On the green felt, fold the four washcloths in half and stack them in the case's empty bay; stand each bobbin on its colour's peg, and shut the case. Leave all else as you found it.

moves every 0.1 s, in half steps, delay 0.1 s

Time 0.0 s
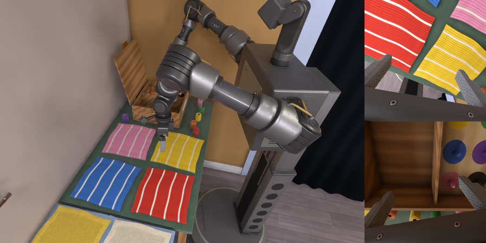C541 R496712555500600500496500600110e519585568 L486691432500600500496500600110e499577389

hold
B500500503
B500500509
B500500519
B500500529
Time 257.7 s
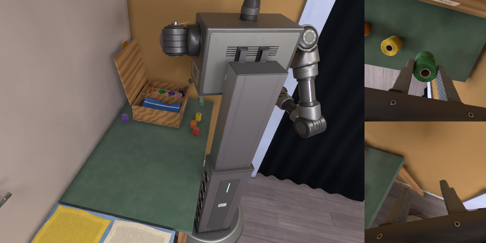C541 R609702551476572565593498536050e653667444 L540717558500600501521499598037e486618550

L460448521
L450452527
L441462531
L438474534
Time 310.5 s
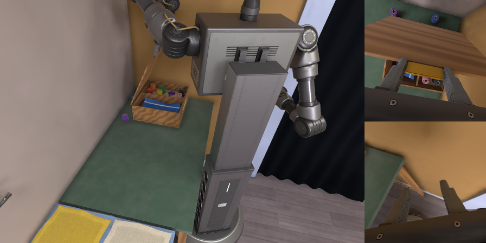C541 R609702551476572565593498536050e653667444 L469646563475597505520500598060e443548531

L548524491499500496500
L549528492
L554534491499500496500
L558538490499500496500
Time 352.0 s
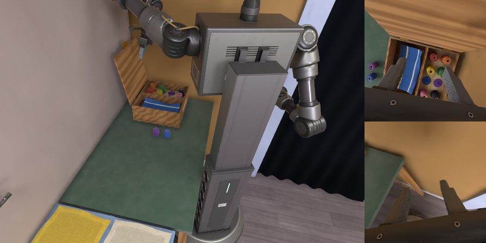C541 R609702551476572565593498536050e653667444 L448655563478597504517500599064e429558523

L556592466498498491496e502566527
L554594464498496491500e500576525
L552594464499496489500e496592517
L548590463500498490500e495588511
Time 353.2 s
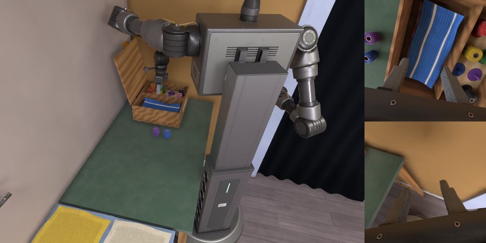C541 R609702551476572565593498536050e653667444 L473698539494600501510500599056e427596527

L510538418500494494500e481546469
L505536421
L500534424499494496500
L493532428499496496500
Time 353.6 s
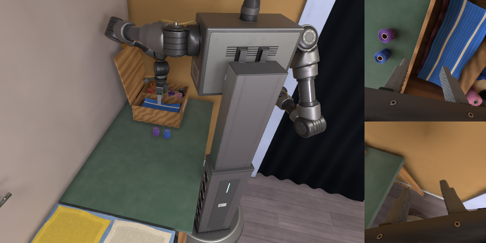C541 R609702551476572565593498536050e653667444 L474706524497600500507500600053e424605521

L491530430e464548436
L486528431500498498500
L487526435500498498500
L488528441500498498500
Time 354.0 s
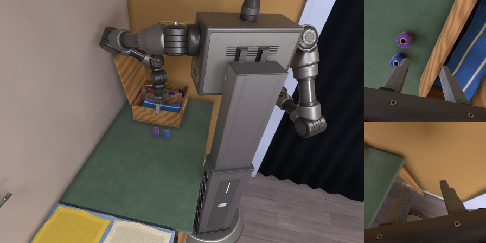C541 R609702551476572565593498536050e653667444 L473711510499600500505500600053e418612509

L491530452
L493538463
L492544473
L493546480
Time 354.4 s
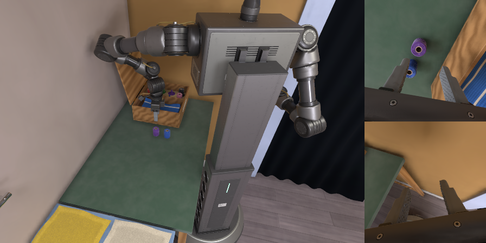C541 R609702551476572565593498536050e653667444 L471718501499600500504500600053e415618501

L494540484
L496524491
L499510496
hold
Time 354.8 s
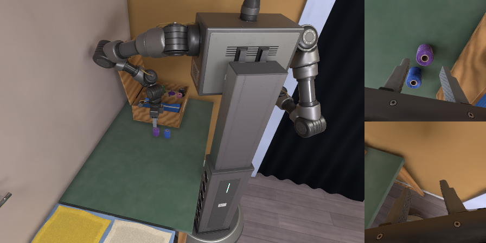C541 R609702551476572565593498536050e653667444 L470725499499600500504500600053e415621498

hold
hold
L500512500
L500524500
L502536500
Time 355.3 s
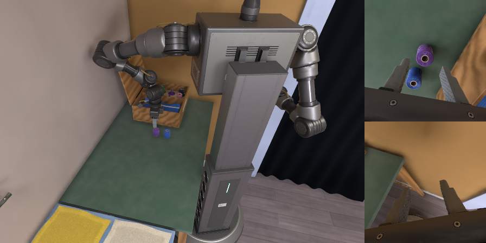C541 R609702551476572565593498536050e653667444 L470726499499600500504500600053e415622497

L502538500
L502538500
L500536500
L500530500
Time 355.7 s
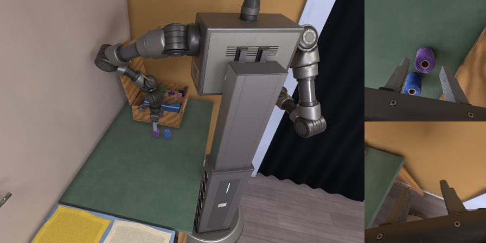C541 R609702551476572565593498536050e653667444 L470733499499600500504500600053e417626497

L500526500e505510503
L500520500
L500516500
hold
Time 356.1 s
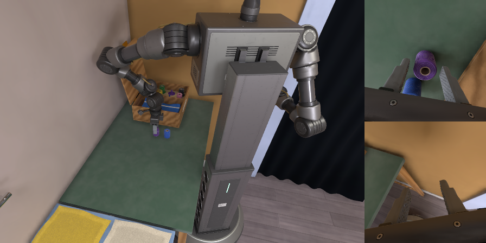C541 R609702551476572565593498536050e653667444 L470738499499600500504500600053e419628498

L500504500
hold
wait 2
L500498500500500500476
hold
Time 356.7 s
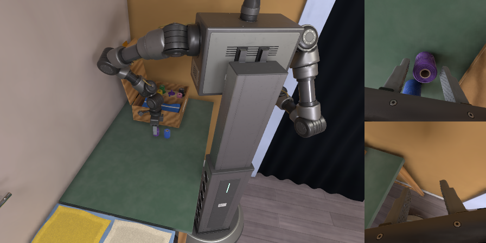C541 R609702551476572565593498536050e653667444 L470739499500600500504500600053e419629497

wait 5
L500500500500500500490
hold
hold
hold
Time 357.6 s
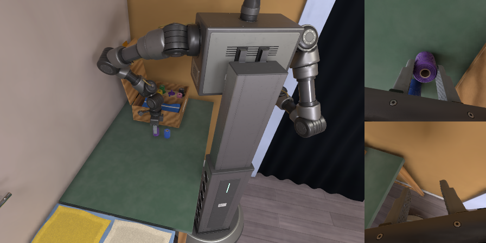C541 R609702551476572565593498536050e653667444 L470739499500600500504500600036e419629497

hold
L502486500
L501470502
L501454504
L501448502
L503442503
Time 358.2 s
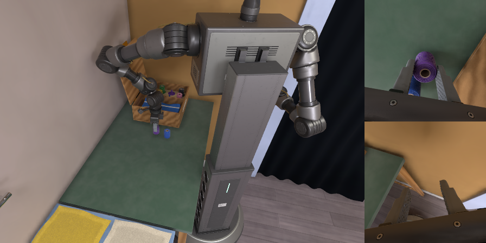C541 R609702551476572565593498536050e653667444 L470733499500600500504500600036e417625498

L503440505
L502442507
L504444509
L507444512
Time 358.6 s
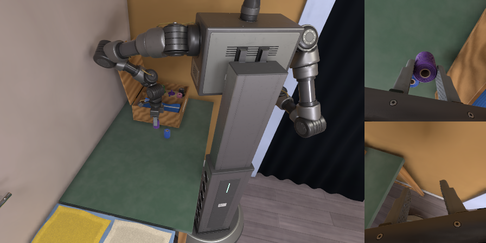C541 R609702551476572565593498536050e653667444 L471722500500600501504499600036e415619500

L508444516
L510444525e510464544
L512448534e514462551
L513456540e519466550
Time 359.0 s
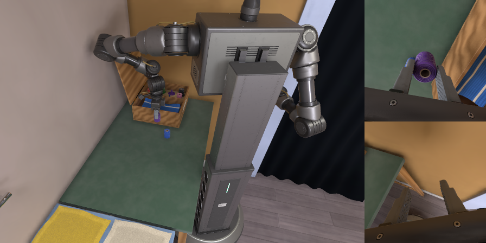C541 R609702551476572565593498536050e653667444 L472711504500600501504499600036e416612507

L514470545e518472546
L514484553500502500500
L515494564500504500500
L516498576500506500500
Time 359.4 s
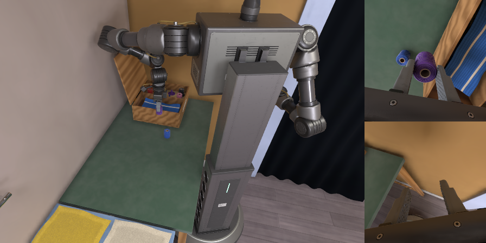C541 R609702551476572565593498536050e653667444 L474705512500600500504500600036e419608513

L519498589500506500500
L523498600500506500500
L524500609500506500500
L525500615500506500500e546484555
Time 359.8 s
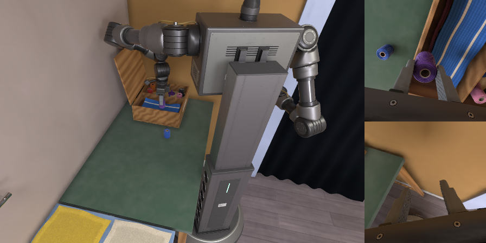C541 R609702551476572565593498536050e653667444 L478705530500600500509500600036e427606524

L524498619e551484554
L524498619502506499500e555484553
L524498619502506499500e556490549
L524500613500506500500
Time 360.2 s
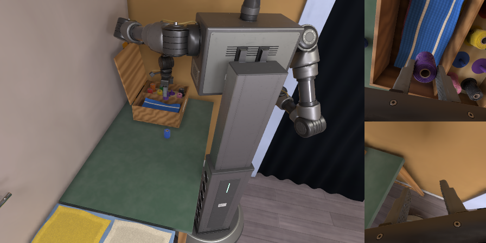C541 R609702551476572565593498536050e653667444 L482705550500600500512500599036e434603532

L523498609500506500500
L521498598502506500500
L518500587502506500500
L515500574502506500500
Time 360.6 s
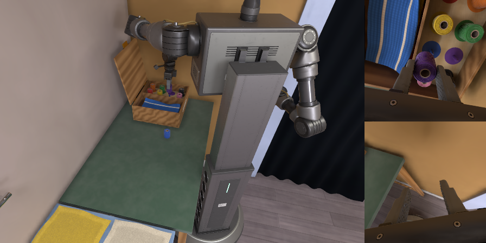C541 R609702551476572565593498536050e653667444 L487705573500600500516500599036e448602542

L512500561500506500500
L510504544
L506510532
L504516526
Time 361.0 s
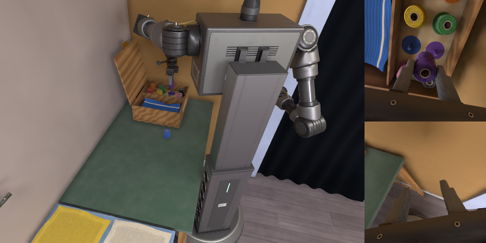C541 R609702551476572565593498536050e653667444 L489706584500600500519500598036e456603546

L502520523502500500500
L503520519
L502518515
hold
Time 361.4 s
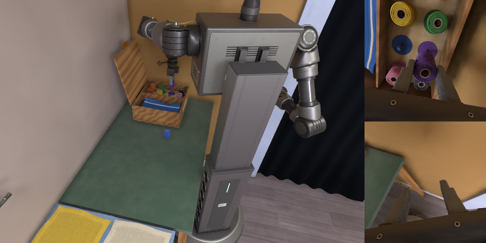C541 R609702551476572565593498536050e653667444 L490709588500600500519500598036e460606547

hold
hold
L500508500
L500516502
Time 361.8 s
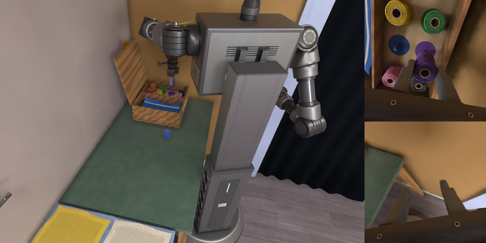C541 R609702551476572565593498536050e653667444 L490710589500600501519500598036e461606547

L500524500
L500524500
L500526500
L500524500
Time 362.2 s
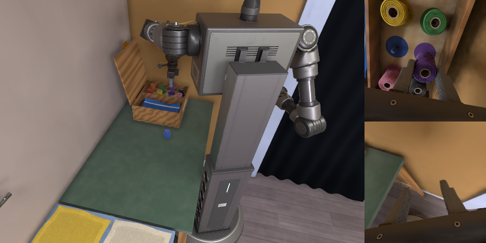C541 R609702551476572565593498536050e653667444 L490715589500600500519500598036e463610547

L500522500
L500522500
L500520500
L500518500
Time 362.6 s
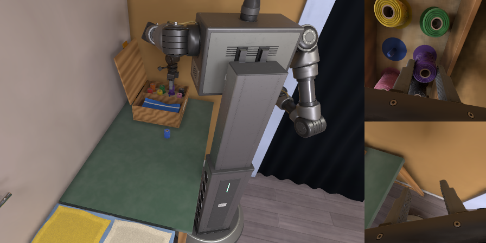C541 R609702551476572565593498536050e653667444 L490720589500600500519500598036e465613547

L500514500
L500514500
L500512498
L500510498
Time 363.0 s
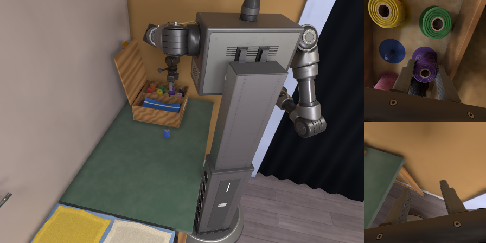C541 R609702551476572565593498536050e653667444 L490722589500600500519500598036e466615547

hold
L500502500
hold
hold
L500502500500500500510
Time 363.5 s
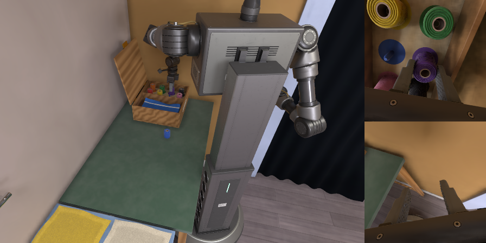C541 R609702551476572565593498536050e653667444 L490723589500600500519500598036e466615547

L500502500500500500506
hold
hold
hold
hold
